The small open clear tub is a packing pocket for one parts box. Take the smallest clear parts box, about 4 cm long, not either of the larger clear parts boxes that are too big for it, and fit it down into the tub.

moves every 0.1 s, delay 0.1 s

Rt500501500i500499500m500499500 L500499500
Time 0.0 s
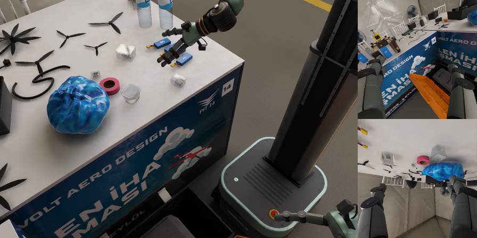C550 R485669474416555506497506400126t500425646i512574647m488574647e578603527 L559669302406529482494536593127t500575645i512426647m488426647e668624363

R497499501498501500500t500509500i500491500m500491500
R492499502495503499500t500512500i500488500m500488500
R486499503492506498500t500511500i500489500m500489500
R482500504489508497500t500508499i500490499m500490499
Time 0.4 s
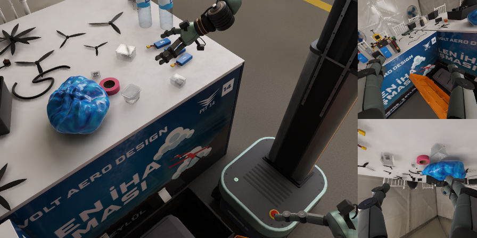C550 R483669474417556506494502400112t500435646i512564647m488564647e575602528 L559669302406529482494536593127t500575645i512426647m488426647e668624363

R480501504486510496500t500507500i500489500m500489500
R480501505485511496500t500506500i500489500m500489500
R482500504485512496500t500506500i500488500m500488500
R483499504485512495500t500507500i500489500m500489500
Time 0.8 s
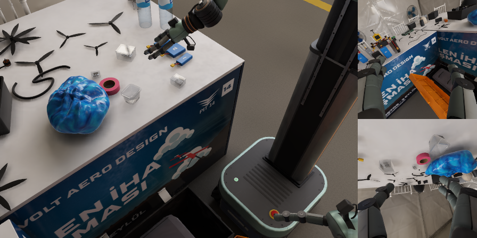C550 R475670476421561506479483404092t500443646i512552647m488552647e562600531 L559669302406529482494536593127t500575645i512426647m488426647e668624363

R484499504485512496500t500507500i500489500m500489500
R484500504485513496500t500508500i500488500m500488500
R485500503486513496500t500509500i500490500m500490500
R486499503486513496500t500509500i500495500m500495500
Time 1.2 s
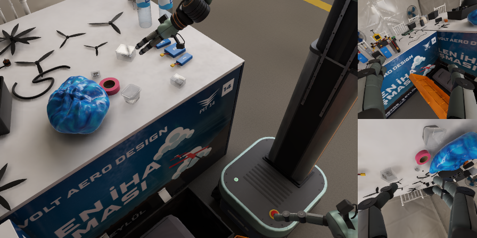C550 R468670477426567506461465415070t500451646i512538647m488538647e549595533 L559669302406529482494536593127t500575645i512426647m488426647e668624363

R486499503486514497500t500509500i500496500m500496500
R487500503487514497500t500509500
R487500503486514497500t500502499i500496499m500496499
R487500503487514497500t500511498i500490498m500490498
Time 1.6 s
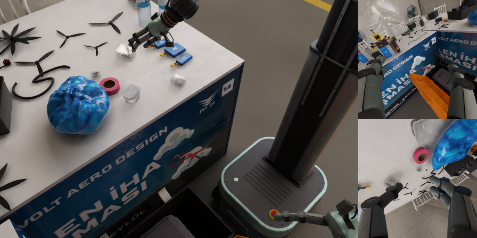C550 R462671478431572507443452433055t500462646i512534647m488534647e540591534 L559669302406529482494536593127t500575645i512426647m488426647e668624363

R487500503487514498500t500503500i500498500m500498500
R487500503487515499500t500510498i500495499m500495499
R487499503487515499500t500499501i500505501m500505501
R488499503488515499500
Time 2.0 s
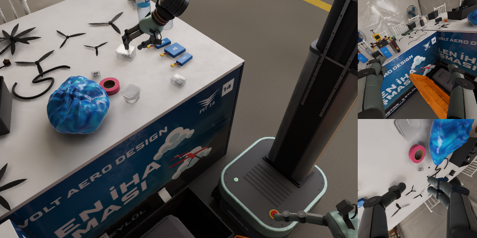C550 R456671480435575507430443457042t500469644i512528646m488528646e534588533 L559669302406529482494536593127t500575645i512426647m488426647e668624363

R488500503488515500500
R488500503488515501500
R488500502487515501500
R488500503487514501500
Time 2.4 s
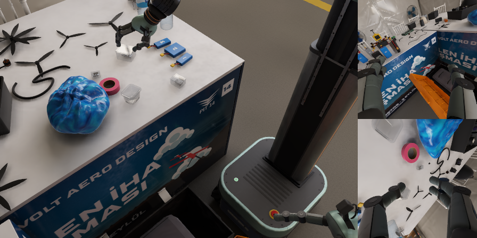C550 R450671481436577507423438484049t500466646i512533647m488533647e531589531 L559669302406529482494536593127t500575645i512426647m488426647e668624363

R488500503487514501500
R488500503487514500500
R489499503486514499500
R489499503486514499500
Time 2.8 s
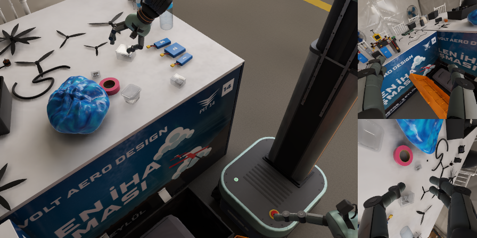C550 R445672482438578506423437513049t500466646i512533647m488533647e529589530 L559669302406529482494536593127t500575645i512426647m488426647e668624363

R489500503486513498500
R488500503485513498500
R488499504485513498500
R488500504486513497500
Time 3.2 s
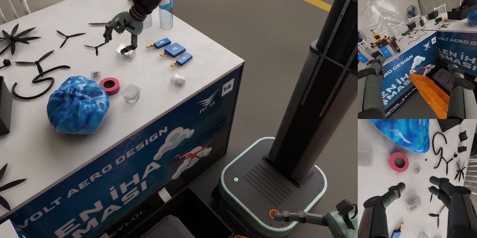C550 R440672483440580501427445540049t500466646i512533647m488533647e526587530 L559669302406529482494536593127t500575645i512426647m488426647e668624363

R488500503486513496500
R488500503485513496500
R488499503485513496500
R487499503486513496500
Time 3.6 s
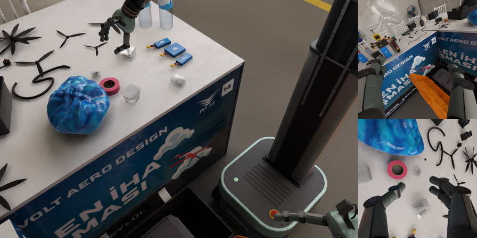C550 R435673484444583495433458561049t500466646i512533647m488533647e523586528 L559669302406529482494536593127t500575645i512426647m488426647e668624363

R487500504486512495500
R487500504486512494500
R487500504487512494500
R486500503487513494500
